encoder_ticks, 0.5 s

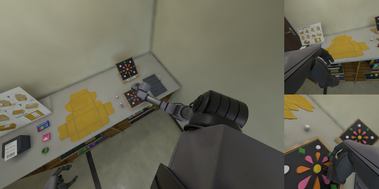R joints -4 15 89 4 -49 19, 459 -392 818, 0 1 -100, 97 -26 0, 4, tips 15 30 109, 21 55 111, 5 44 66, -12 41 59, -27 39 54. L joints -4 31 125 46 -75 16, 440 281 1013, -7 -34 -94, -98 18 1, 50, tips 15 -14 124, 23 -79 125, 5 -79 125, -11 -41 66, -27 -38 59. Torso joints 569. Base. Head -60 65. Camera 190 -53 1660, 21 -37 -90, -87 -50 0
2004,2215,3059,2089,1485,2266,4,15,30,109,21,55,111,5,44,66,-12,41,59,-27,39,54,1997,2403,3465,2566,1194,2234,50,15,-14,124,23,-79,125,5,-79,125,-11,-41,66,-27,-38,59,569,0,0,2048,1363,2784

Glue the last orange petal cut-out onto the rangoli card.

2003,2227,3033,2083,1508,2295,0,16,36,107,20,49,107,5,44,66,-12,42,58,-28,39,53,1997,2402,3465,2565,1193,2234,50,15,-14,124,23,-78,125,5,-80,125,-12,-40,65,-27,-38,59,569,0,0,2048,1364,2784
